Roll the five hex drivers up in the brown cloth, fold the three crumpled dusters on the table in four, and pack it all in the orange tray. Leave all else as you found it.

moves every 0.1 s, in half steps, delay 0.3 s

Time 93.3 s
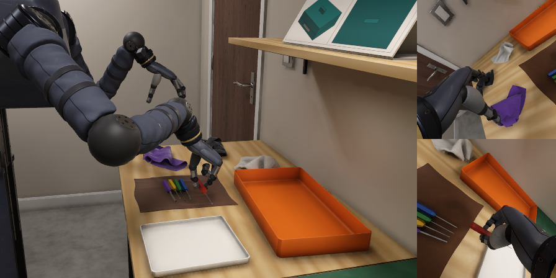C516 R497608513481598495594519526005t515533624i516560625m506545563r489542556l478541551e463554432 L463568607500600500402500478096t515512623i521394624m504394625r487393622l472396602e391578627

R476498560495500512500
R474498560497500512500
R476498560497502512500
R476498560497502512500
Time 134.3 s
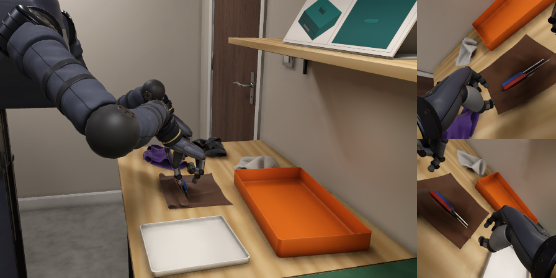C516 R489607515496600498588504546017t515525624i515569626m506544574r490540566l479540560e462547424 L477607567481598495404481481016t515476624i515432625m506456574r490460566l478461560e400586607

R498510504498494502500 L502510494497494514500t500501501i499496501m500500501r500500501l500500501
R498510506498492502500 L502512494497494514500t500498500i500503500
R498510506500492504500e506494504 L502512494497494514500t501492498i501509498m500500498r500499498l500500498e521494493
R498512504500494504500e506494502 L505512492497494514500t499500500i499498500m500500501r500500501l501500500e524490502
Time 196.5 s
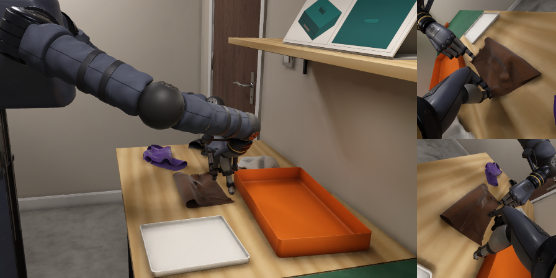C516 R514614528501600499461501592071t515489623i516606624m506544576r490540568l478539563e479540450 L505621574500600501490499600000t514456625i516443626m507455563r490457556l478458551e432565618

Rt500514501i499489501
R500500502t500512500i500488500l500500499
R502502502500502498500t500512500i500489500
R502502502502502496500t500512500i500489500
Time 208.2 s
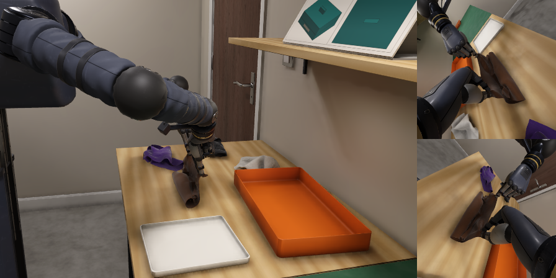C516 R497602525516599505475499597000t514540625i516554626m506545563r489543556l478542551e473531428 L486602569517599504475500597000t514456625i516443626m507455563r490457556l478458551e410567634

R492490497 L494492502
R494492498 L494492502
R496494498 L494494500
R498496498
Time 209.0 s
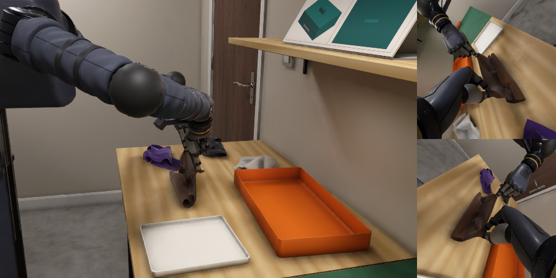C516 R495599524516599505475499597000t514540625i516554626m506545563r489543556l478542551e472529427 L484599569516599504475500597000t514456625i516443626m507455563r490457556l478458551e409567635

R498500500 L498500500
R496500500500500498500 L496500500500500498500
R494500500 L494500500
R490500497 L492500497500500498500
R488500497500500498500 L488502497500500498500
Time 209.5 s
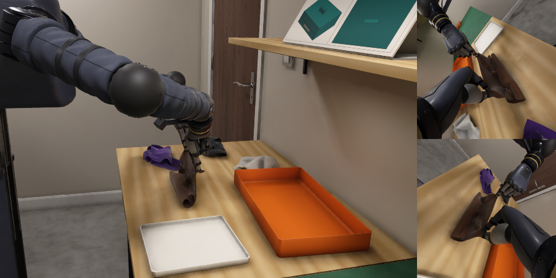C516 R495599524517599505475499597000t514540625i516554626m506545563r489543556l478542551e472529427 L484599569517599504475500597000t514456625i516443626m507455563r490457556l478458551e409567635

R484502497500500496500 L484502497500500498500
R482502495500500496500 L482502497500500496500
R480502495500500496500 L480502495
R478502494500500496500 L476502494502500496500
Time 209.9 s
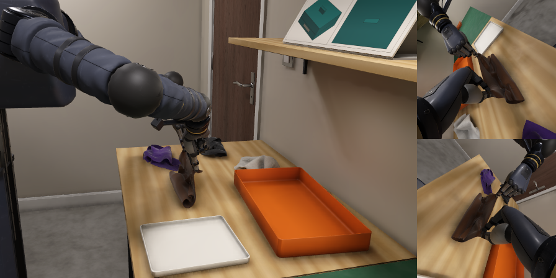C516 R493599523518598505475500597000t514540625i516554626m506545563r489543556l478542551e471529425 L482599568518598504475500597000t514456625i516443626m507455563r490457556l478458551e407567636

R476504494502500496500 L476502494502500496500
R476504494502500496500 L478504494500500496500
R478506494500500496500 L478506494500500496500
R478508496 L478508494
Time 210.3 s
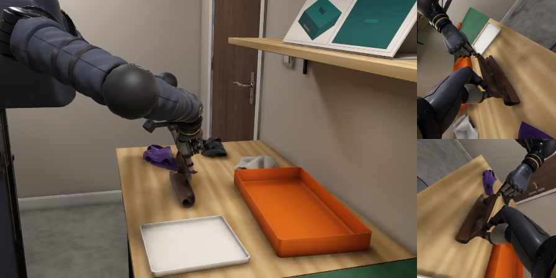C516 R489600522521598505475500597000t514540625i516554626m506545563r489543556l478542551e469530423 L477600567521598505475500597000t514456625i516443626m507455563r490457556l478458551e403567637

R480510495 L480510497
R480510495 L480510495
R482512495 L480512495
R482514497 L482514497
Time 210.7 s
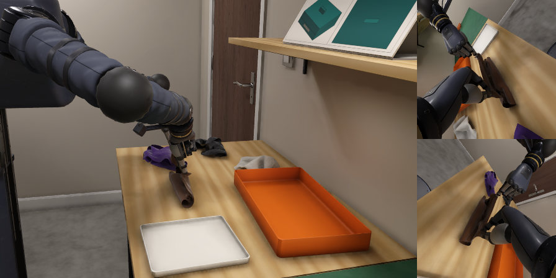C516 R484601521523597506475500597000t514540625i516554626m506545563r489543556l478542551e467531421 L473601566523597506475500597000t514456625i516443626m507455563r490457556l478458551e399568638

R482514497 L484514497
R484514497 L484514497
R486516497 L486516497
R486518497 L488518497
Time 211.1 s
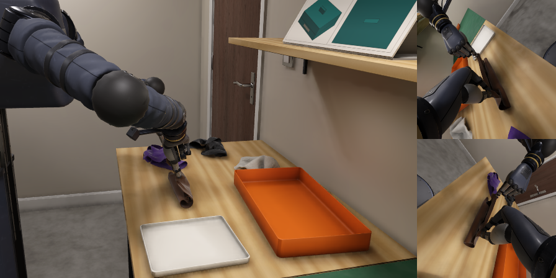C516 R480604520523597506475500597000t514540625i516554626m506545563r489543556l478542551e466532420 L469604565523597506475500597000t514456625i516443626m507455563r490457556l478458551e396569638

R488520497 L488520497
R490520497 L488520497
R490520497 L490520497
R492520497 L492522497
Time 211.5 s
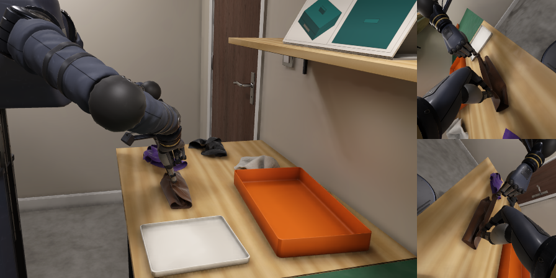C516 R477608519523597506475500597000t514540625i516554626m506545563r489543556l478542551e464535419 L466608564523597506475500597000t514456625i516443626m507455563r490457556l478458551e393569638

R492522497 L492522497
R494522500 L494520498
R496522500 L496522500
R498522500e504504504 L498522500
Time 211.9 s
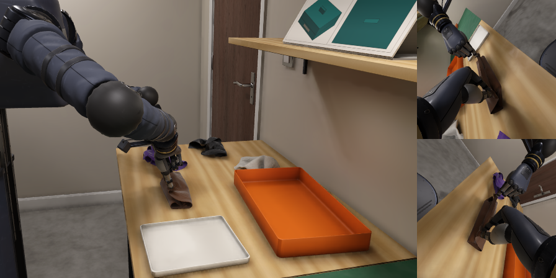C516 R476612519523597506475500597000t514540625i516554626m506545563r489543556l478542551e464537420 L464612564523597506475500597000t514456625i516443626m507455563r490457556l478458551e391570637

R500522500 L500522500
R504520500 L502520500
R502520500 L504520502
R504518500 L504518500
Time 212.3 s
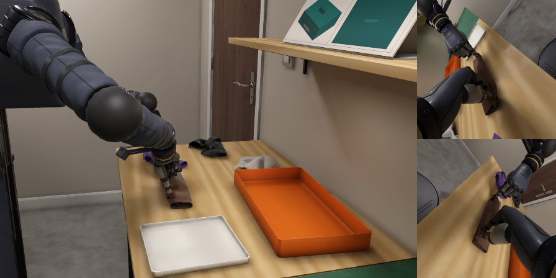C516 R475617519523597506475500597000t514540625i516554626m506545563r489543556l478542551e464539421 L464617563523597506475500597000t514456625i516443626m507455563r490457556l478458551e390571636

R504514500 L504516500
R504512500 L504512502
R504510500 L502508502
R502506500 L502506502
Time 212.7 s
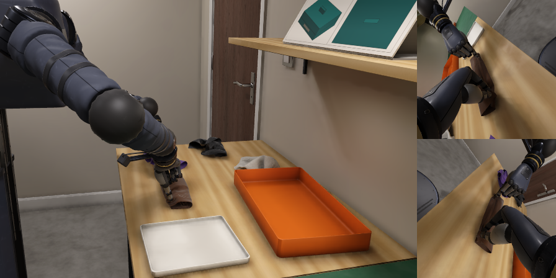C516 R476621519523597506475500597000t514540625i516554626m506545563r489543556l478542551e464540422 L464621563523597505475500597000t514456625i516443626m507455563r490457556l478458551e390572636

R502504500
Rt502514495i503484494
Rt502517494i503482493 L502502500
Rt502518493i503480492
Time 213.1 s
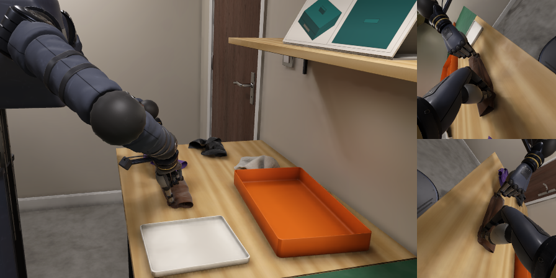C516 R476622519523597506475500597000t514540625i516554626m506545563r489543556l478542551e464541423 L465622564523597506475500597000t514456625i516443626m507455563r490457556l478458551e390572635

Rt503520492i504478491
Rt503523490i504475489
L500500502
R500498500500500502500 L500498502500500502500
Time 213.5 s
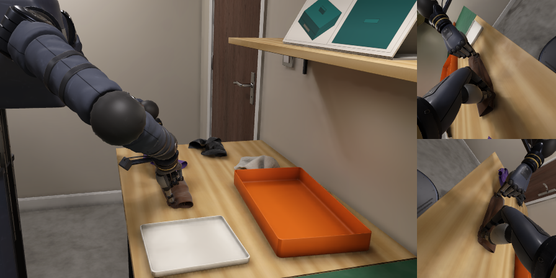C516 R476623519523597506475500597000t515540625i518554626m506545563r489543556l478542551e464541423 L465623564523597506475500597000t514456625i516443626m507455563r490457556l478458551e390572635

R502494500500500504500 L502494502500500504500
R504490500498500506500t503520492i503478491 L504490502500500506500
R506486500497500508500t502514495i502484494 L506486500497500508500
R506482500497500510500t502512496i502487495 L506482500497500510500
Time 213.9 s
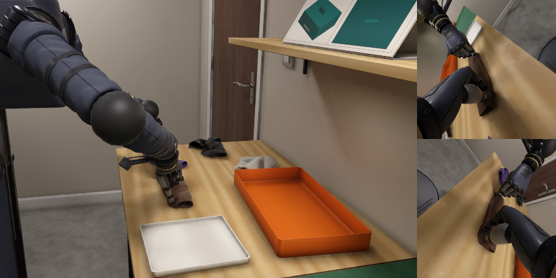C516 R476622519522597506475500597000t514541625i517554626m506545563r489543556l478542551e465540423 L465622564522597505475500597000t514456625i516443626m507455563r490457556l478458551e390572635

R506480500497500510500 L508480503497500510500
R508480503497500508500 L510478503497500508500
R512480505 L510480501
R512480505500500502500 L512480501
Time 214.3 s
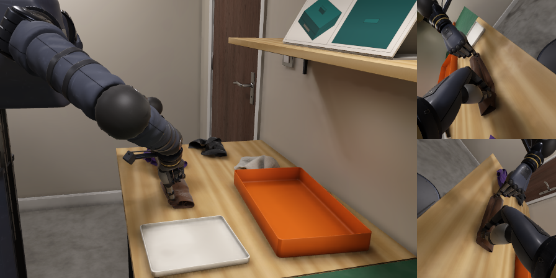C516 R477619519516599504476500597000t514540625i518554626m506545563r489543556l478542551e467537424 L466619564516599504475500597000t514456625i516443626m507455563r490457556l478458551e394571636

R512480503 L512482503
R512482503 L514482503
R514484503 L514484503
R516484503 L514484503
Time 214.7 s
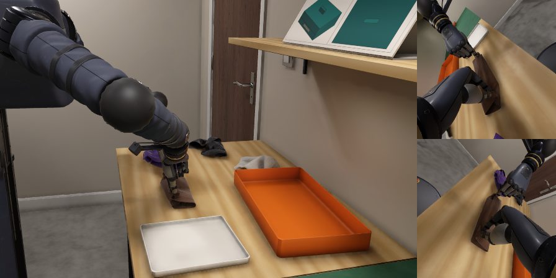C516 R479615520513599503476500597000t515541625i518554626m506545563r489543556l478542551e468534424 L468615565514599503475500597000t514456625i516443626m507455563r490457556l478458551e397570636

R516484505 L516484505
R516484505 L518484505
R518486503 L518486505
R518486503e510486507 L518486505
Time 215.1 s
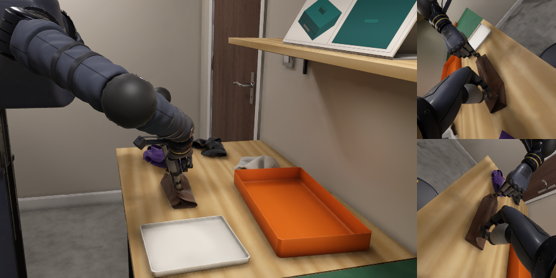C516 R482611520513599503476500597000t515541625i518554626m506545563r489543556l478542551e469533425 L471611565514599503475501597000t514456625i516443626m507455563r490457556l478458551e400569636

R518486503 L518486503
R518486505 L516486503
R518486505 L518486503
R518488503 L518488505
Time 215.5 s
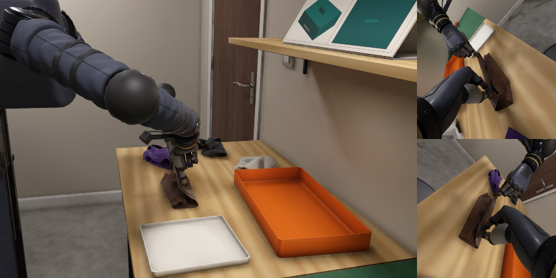C516 R486608521513599503476500597000t515541625i518554626m506545563r489543556l478542551e471530426 L475608566514599503475500597000t514456625i516443626m507455563r490457556l478458551e403568636

R518488503 L518488505
R518488505 L518488503
R518490505 L518490503
R518490503 L516492505
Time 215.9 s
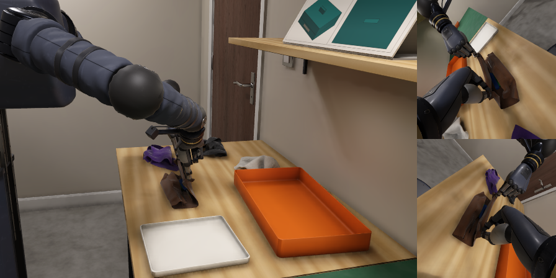C516 R490606522513599503476500597000t515541625i518554626m506545563r489543556l478542551e472530427 L479605567514599503475500597000t514456625i516443626m507455563r490457556l478458551e406568636

R514492503 L514492505
R510494503 L510494503
R506496500 L506496500
R504498500 L504496500
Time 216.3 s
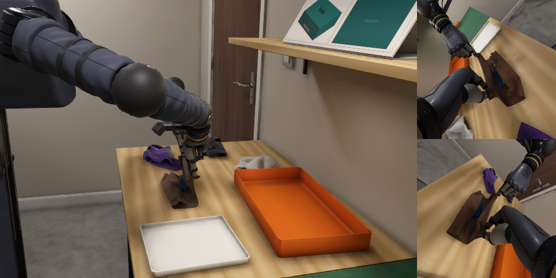C516 R494603523513599503476500597000t515541625i518554626m506545563r489543556l478542551e473529428 L482603568514599503475500597000t514456625i516443626m507455563r490457556l478458551e409567635

hold
hold
hold
hold
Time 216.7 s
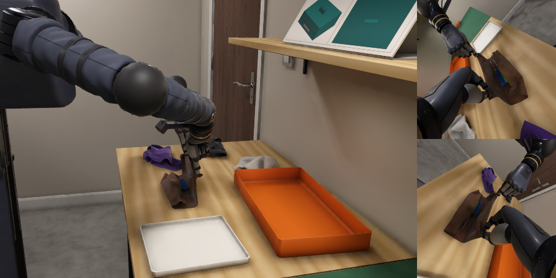C516 R495603524513599503476500597000t515541625i518554626m506545563r489543556l478542551e473529428 L484603569514599503475500597000t514456625i516443626m507455563r490457556l478458551e410567635

R500498500 L500498500
R500496500
R498494500 L498494500
R498492500 L498492500
R498490500 L498490500
R498490498 L498490500
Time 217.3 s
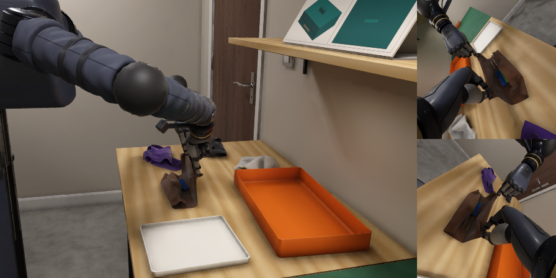C516 R495602524513599503476500597000t515541625i518554626m506545563r489543556l478542551e473529428 L484602569514599503475501597000t514456625i516443626m507455563r490457556l478458551e410566635

R498490498 L496490500
R496488500 L496490500
R496488500 L496490500
R496490500 L496488500
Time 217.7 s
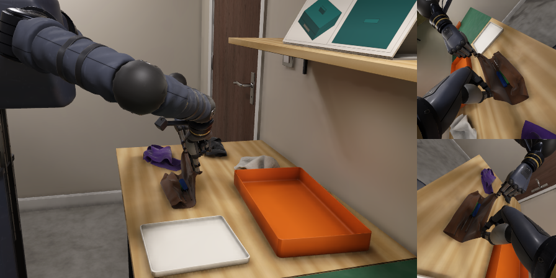C516 R494600523513599503476500597000t515541625i518554626m506545563r489543556l478542551e473528428 L483600568514599503475501597000t514456625i516443626m507455563r490457556l478458551e410566635

R496490500 L496488500
R496490500 L498490500
R496490498 L496490500
R496490498 L496490498
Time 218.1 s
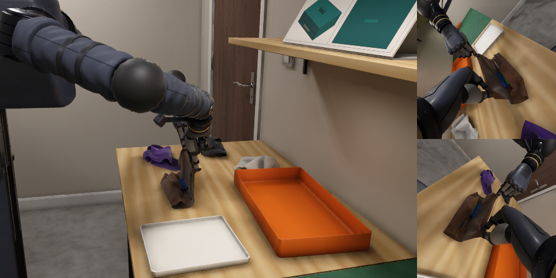C516 R493598523513599503476500597000t515541625i518554626m506545563r489543556l478542551e473527427 L482598568514599503475501597000t514456625i516443626m507455563r490457556l478458551e410565636

R496488500 L496490498
R496488500 L496490500
R496490498 L496490500
R496492498 L496492500
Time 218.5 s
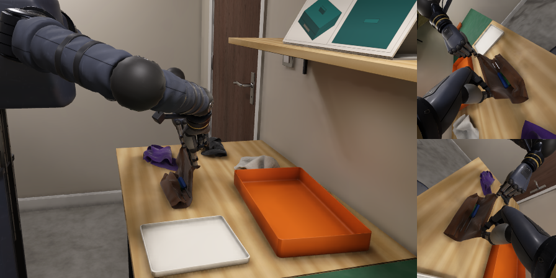C516 R493595523513599503476500597000t515541625i518554626m506545563r489543556l478542551e473526426 L482595568514599503475501597000t514456625i516443626m507455563r490457556l478458551e410565636

L498494500
R498496500 L498496500
hold
hold
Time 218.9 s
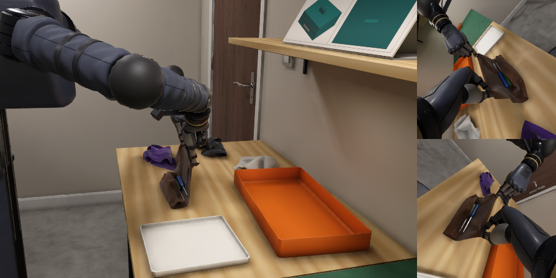C516 R492594523514599503476500597000t515541625i518554626m506545563r489543556l478542551e472525425 L481594568514599503475500597000t514456625i516443626m507455563r490457556l478458551e410564637

hold
hold
L498498500
R498500500
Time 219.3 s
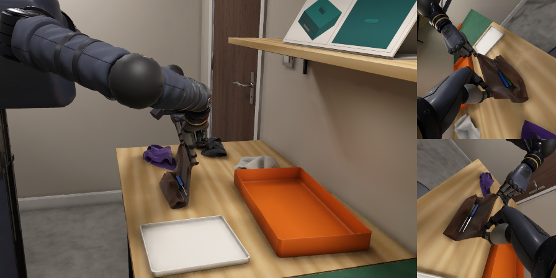C516 R492593523513599503476500597000t515541625i518554626m506545563r489543556l478542551e472525425 L481594568514599503475500597000t514456625i516443626m507455563r490457556l478458551e410564637

R494498500 L494496498
R492496497 L492496497
R490494497 L490496497
R490494497 L490494497
R490494497 L490494497
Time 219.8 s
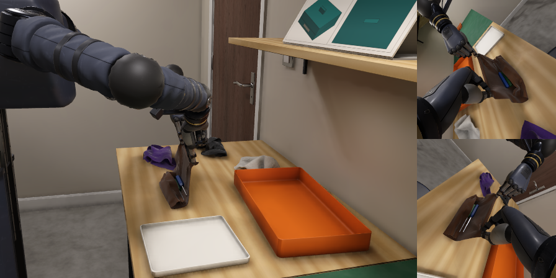C516 R491593523513599503476500597000t515541625i518554626m506545563r489543556l478542551e472525425 L480593568514599503475501597000t514456625i516443626m507455563r490457556l478458551e410564637

R490496497 L492496499
R490496499 L492496499
R492496499e500492498 L490494497
R492494497e500490498 L490494497
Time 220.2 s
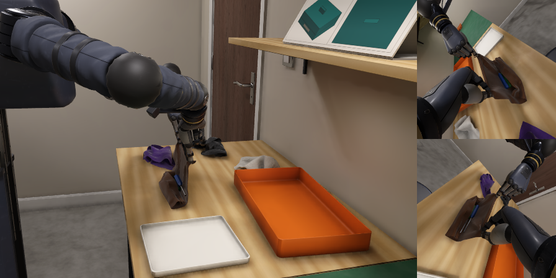C516 R489592522513599503476500597000t515541625i518554626m506545563r489543556l478542551e471524424 L478592567514599503475501597000t514456625i516443626m507455563r490457556l478458551e409564638

R492494497 L492496499
R494496498 L494498500
R494498500 L496498500
hold
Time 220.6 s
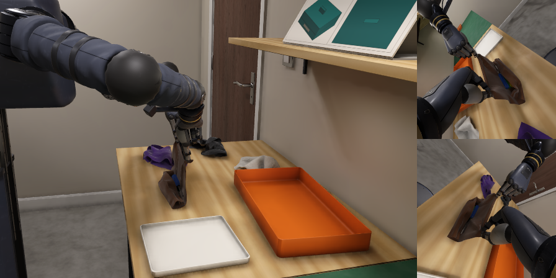C516 R488591522514599503476500597000t515541625i518554626m506545563r489543556l478542551e471523423 L476591567514599503475501597000t514456625i516443626m507455563r490457556l478458551e408564638

L498500500
hold
hold
hold
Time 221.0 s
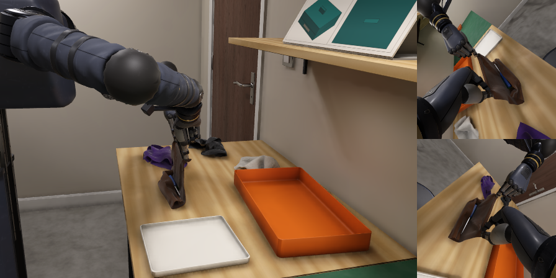C516 R487591522514599503476500597000t515541625i518554626m506545563r489543556l478542551e471523423 L476591567514599503475500597000t514456625i516443626m507455563r490457556l478458551e408564639

R498500498 L498500500
R496502498500500498500 L494502498
R492504497 L492502497502500498500
R490504497502500496500 L488504497502500496500
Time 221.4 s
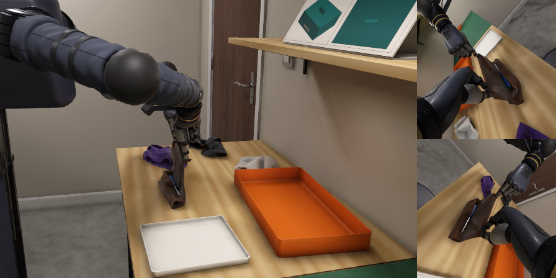C516 R487591522513599503476500597000t515541625i518554626m506545563r489543556l478542551e471523423 L475591567514599503475500597000t514456625i516443626m507455563r490457556l478458551e408564639

R490504497502500496500 L486504497500500496500
R488506497500500494500 L484504495500500494500
R484506497500500494500 L482506495500500494500
R480508497502500494500 L478508494502500494500
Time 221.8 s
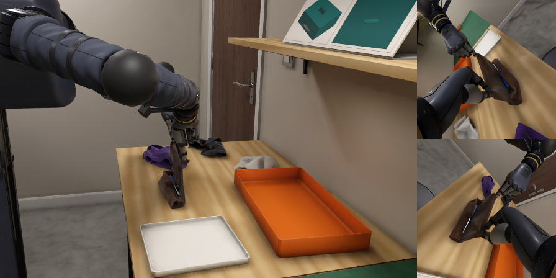C516 R485592521516599504476500597000t515541625i518554626m506545563r489543556l478542551e470523422 L473592566516599504475500597000t514456625i516443626m507455563r490457556l478458551e406564639

R480508495 L476508494
R478508494500500498500 L476508494500500498500
R478508494 L476508494
R476508496 L476508496
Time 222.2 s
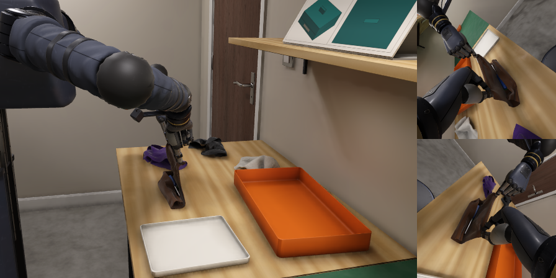C516 R481593520519598505476500597000t515541625i518554626m506545563r489543556l478542551e468524420 L469593565519598505475500597000t514456625i516443626m507455563r490457556l478458551e402565640

R476508494 L478508496
R476508494 L478510494
R478510494 L476510492
R478512494 L476510494
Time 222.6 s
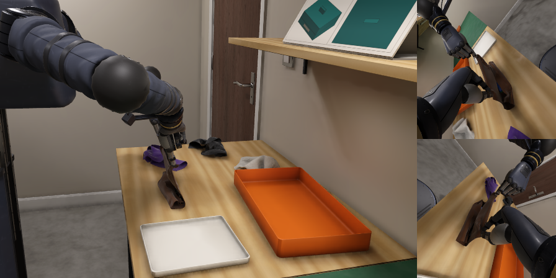C516 R477595519520598505476500597000t515541625i518554626m506545563r489543556l478542551e466526418 L464595564520598505475500597000t514456625i516443626m507455563r490457556l478458551e398565641

R478512494 L478512496
R478512494 L478512494
R478512494 L478512494
R478514494 L480514495
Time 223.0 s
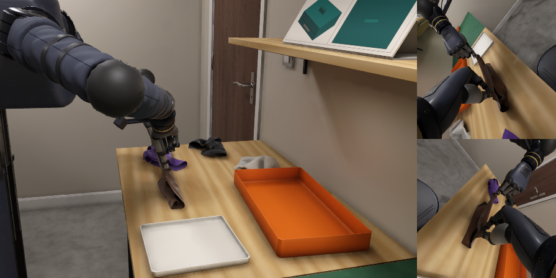C516 R472597518520598505476500597000t515541625i518554626m506545563r489543556l478542551e465527417 L459597562520598505475500597000t514456625i516443626m507455563r490457556l478458551e395566641

R480514497 L480514495
R480516497 L482516495
R482516497 L482516497
R484518495 L484520497
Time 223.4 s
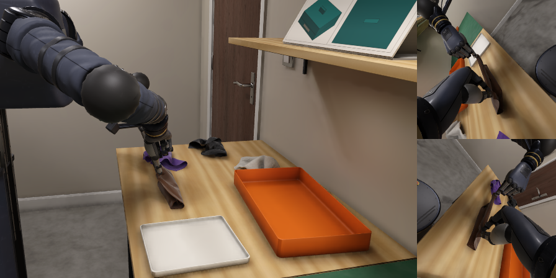C516 R467600517520598505476500597000t515541625i518554626m506545563r489543556l478542551e463530416 L455600561520598505475500597000t514456625i516443626m507455563r490457556l478458551e391566641

R486520497 L486520497
R486522497 L486522497
R488520497 L486520497
R490522497 L488522497
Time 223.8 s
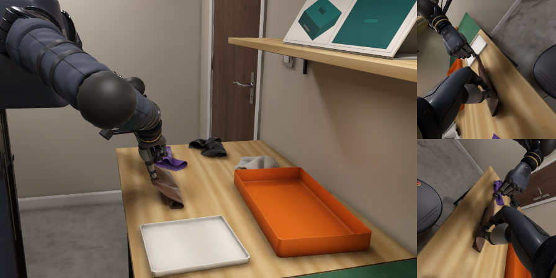C516 R464604516520598505476500597000t515541625i518554626m506545563r489543556l478542551e461532415 L452604560520598505475500597000t514456625i516443626m507455563r490457556l478458551e388567641

R490522497 L490522497
R492524497 L494524500
R496524500 L496524500
R498524500e504506506 L498524500
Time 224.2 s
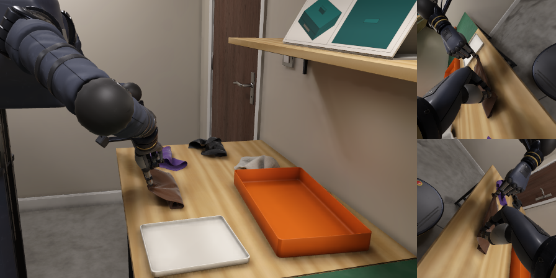C516 R462609515520598505476500597000t515541625i518554626m506545563r489543556l478542551e460535415 L449609560520598505475500597000t514456625i516443626m507455563r490457556l478458551e385568641

R498524500 L498524500
R500524500 L500524500
R502524500 L502522500
R506520500 L506520500
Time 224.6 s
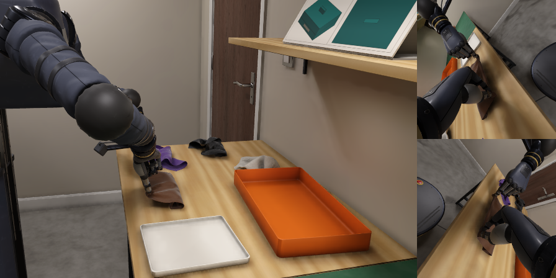C516 R461614515520598505476500597000t515541625i518554626m506545563r489543556l478542551e460537416 L449614560520598505475500597000t514456625i516443626m507455563r490457556l478458551e383568640

R508518501 L508518503
R508514503 L508516503
R508512503 L508512503
R506510500 L506510500
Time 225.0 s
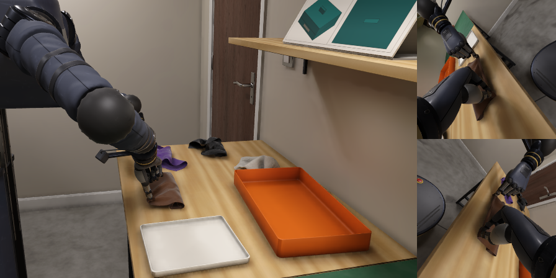C516 R462619515520598505476500597000t515541625i518554626m506545563r489543556l478542551e461539418 L450619560520598505475500597000t514456625i516443626m507455563r490457556l478458551e383569639

R504508500 L504508500
R502506500 L502506500
L502502500
hold
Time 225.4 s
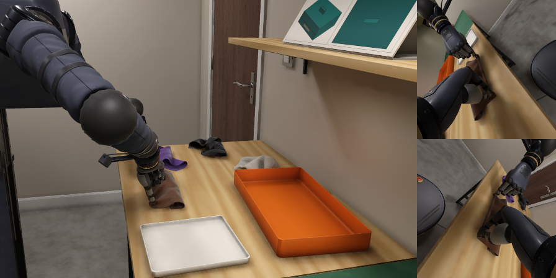C516 R463621516520598505476500597000t515541625i518554626m506545563r489543556l478542551e461540419 L451621560520598505475500597000t514456625i516443626m507455563r490457556l478458551e383570639

hold
R500500500
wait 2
R502502500 L500502502
R502504500 L502504502
R504506500 L504506502
R504506500 L504508500
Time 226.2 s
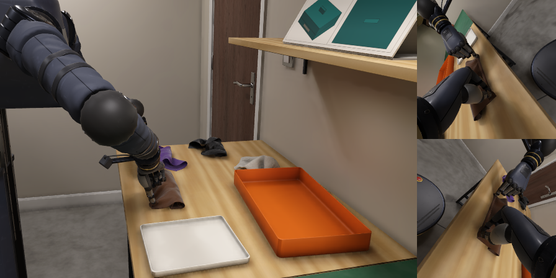C516 R464622516520598505476500597000t515541625i518554626m506545563r489543556l478542551e461540419 L451622560520598505475500597000t514456625i516443626m507455563r490457556l478458551e383570639

R504506500 L502508500
R502506500 L502504502
L502502502
hold
